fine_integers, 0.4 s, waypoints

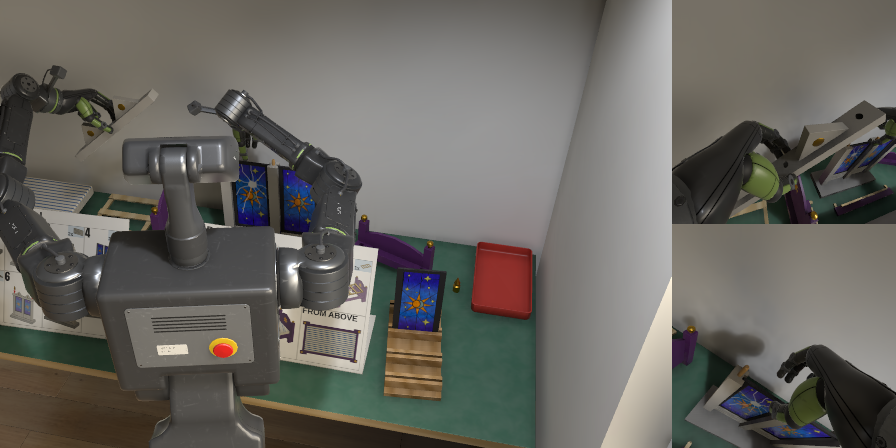R 649 -68 343, 6 -2 -100, 96 -26 6, 35, tips 15 22 125, 24 71 126, 6 72 125, -10 41 66, -22 39 60. L 659 253 419, -14 -66 -74, -97 23 -2, 26, tips 15 -28 124, 24 -69 125, 7 -69 125, -10 -37 59, -21 -40 52. Base. Camera -905 -167 1385, 77 -6 -64, -7 -100 1
64859,-6792,34265,24554,18723,547,3498,1468,2180,12471,2352,7148,12563,601,7210,12527,-980,4062,6568,-2154,3868,5969,65940,25338,41916,15423,-19731,6224,2585,1481,-2774,12431,2380,-6854,12533,663,-6864,12490,-953,-3743,5858,-2115,-4044,5247,0,0,0

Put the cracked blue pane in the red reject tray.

64902,-6857,32997,24546,18726,544,3005,1518,2530,12421,2351,6898,12513,601,7010,12527,-984,4098,6533,-2111,3918,5936,65933,25334,41924,15433,-19732,6210,1127,1816,-6028,11162,2167,-5165,12008,582,-5301,11889,-965,-3734,5848,-2082,-4053,5241,-1,-1,2
